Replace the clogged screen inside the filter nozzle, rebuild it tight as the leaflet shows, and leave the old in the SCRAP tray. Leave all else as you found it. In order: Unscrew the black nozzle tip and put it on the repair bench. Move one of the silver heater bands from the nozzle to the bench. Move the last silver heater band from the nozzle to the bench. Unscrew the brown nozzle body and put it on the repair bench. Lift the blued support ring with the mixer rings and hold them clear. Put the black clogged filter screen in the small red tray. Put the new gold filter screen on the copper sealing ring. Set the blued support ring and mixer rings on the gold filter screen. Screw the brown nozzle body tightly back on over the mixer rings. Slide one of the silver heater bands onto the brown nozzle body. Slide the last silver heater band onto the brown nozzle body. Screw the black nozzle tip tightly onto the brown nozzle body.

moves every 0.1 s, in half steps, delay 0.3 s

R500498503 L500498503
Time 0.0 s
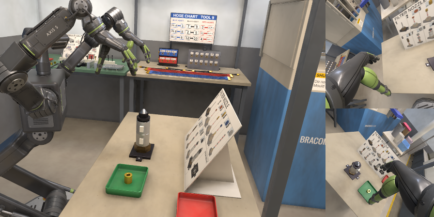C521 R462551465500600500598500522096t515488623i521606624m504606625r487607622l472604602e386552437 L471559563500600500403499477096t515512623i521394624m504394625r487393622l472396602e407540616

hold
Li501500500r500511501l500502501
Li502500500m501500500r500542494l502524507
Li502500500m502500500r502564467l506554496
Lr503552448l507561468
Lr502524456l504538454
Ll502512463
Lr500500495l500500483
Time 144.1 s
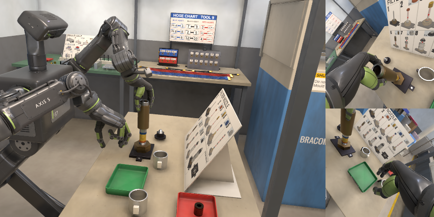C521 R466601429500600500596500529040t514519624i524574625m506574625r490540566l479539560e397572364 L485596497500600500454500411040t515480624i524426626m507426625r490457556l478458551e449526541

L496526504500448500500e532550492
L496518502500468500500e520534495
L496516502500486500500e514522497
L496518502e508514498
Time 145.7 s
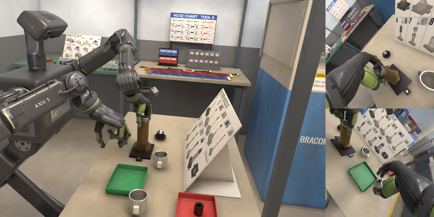C521 R465601429500600500596500529040t514519624i524574625m506574625r490540566l479539560e397572364 L485611497500600500442500419040t516481624i524426626m507427625r490457556l478458551e457534546

L496498502500620500500
L494498500500618500500e490534613
L492498500500614502500
L492498500498602500500e487544587
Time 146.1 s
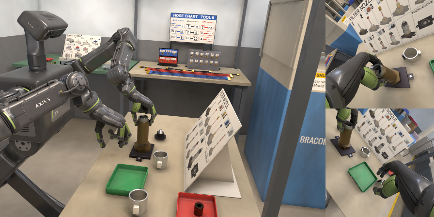C521 R466601429500600500596500529040t514519624i524574625m506574625r490540566l479539560e397572364 L486611497500600500400500493040t516481624i524426626m507427625r490457556l478458551e456536568

L492498500498590500500e489542567
L492498500498584500500e495540548
L492498502498580502500
L492496500500578502500e515562523
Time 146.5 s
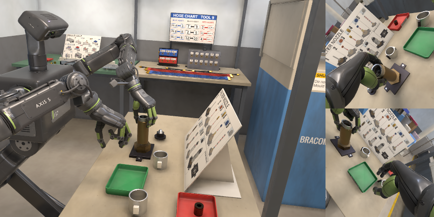C521 R466601430500600500596500529040t514519624i524574625m506574625r490540566l479539560e397572364 L486611497500600501422500562040t515480624i524426626m507426625r490457556l478458551e453545586

L494496500500578500500t506460486m499522492e527588515
L494496502498580500500
L494496502498586502500
L492496500500592502500
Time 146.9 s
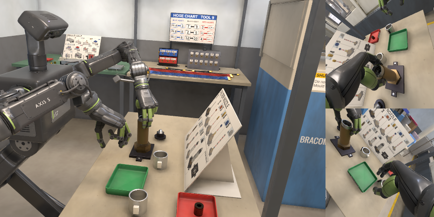C521 R466601429500600500596500529040t514519624i524574625m506574625r490540566l479539560e397572363 L486611497501600501468499595040t513480624i524426626m507426625r490457556l478458551e456558591

L492496502500602500500
L494496502500614500500
L494496502502622500500e541520400
L494496502502618502500
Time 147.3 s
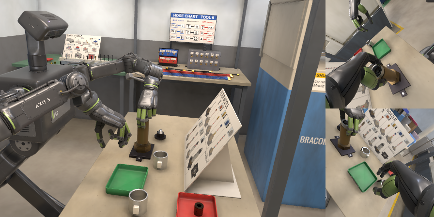C521 R466601429500600500596500529040t514519624i524574625m506574625r490540566l479539560e397572363 L486611497501600500533500594040t514481624i523426626m506426625r490457556l478458551e463570585

L494490502500578502500e518500427
L494484504500532502500e504492470
L494480506e500488492
L494476504i498521493m499519492e498486496
